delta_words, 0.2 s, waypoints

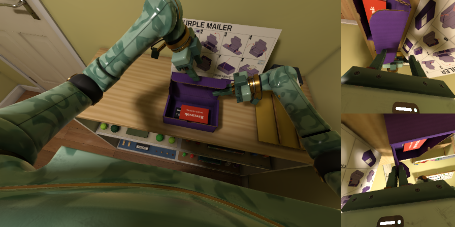R 187 450 346, -86 50 12, -14 0 -99, 6. L 94 342 363, 53 84 6, 21 -20 96, 62. Base. Camera 572, 0 88 48, 100 0 0

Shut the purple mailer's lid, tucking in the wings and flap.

R up 1 away 1 tipaway 0 close 6 L left 2 down 33 near 12 tipnear 9 tipleft 2 close 22 B500500500
